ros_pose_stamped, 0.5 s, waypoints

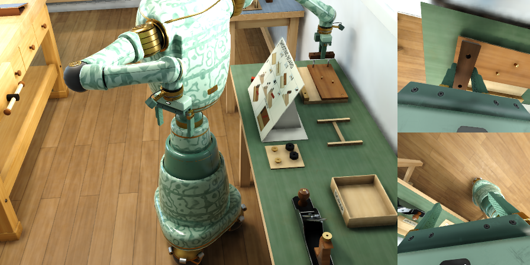R 329 -380 298, -1 0 -100, -99 -15 1, 110. L 243 702 98, 0 0 -100, 70 -72 0, 33. Base. Camera 1230 -1176 1157, -57 57 -59, 73 68 -4
right_pose: {position: {x: 0.3288, y: -0.3797, z: 0.2982}, orientation: {x: 0.759, y: -0.651, z: -0.004, w: 0.004}}
right_gripper: {position: 0.1100}
left_pose: {position: {x: 0.2428, y: 0.7022, z: 0.0985}, orientation: {x: 0.926, y: 0.377, z: 0.000, w: 0.000}}
left_gripper: {position: 0.0332}
base: {forward: 0.0000, left: 0.0000, turn_left: 0.000}

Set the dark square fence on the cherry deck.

right_pose: {position: {x: 0.3289, y: -0.3798, z: 0.2982}, orientation: {x: 0.759, y: -0.651, z: -0.005, w: 0.004}}
left_pose: {position: {x: 0.2432, y: 0.7035, z: 0.0894}, orientation: {x: 0.926, y: 0.377, z: 0.001, w: 0.000}}
left_gripper: {position: 0.0233}
base: {forward: -0.0001, left: 0.0001, turn_left: 0.000}
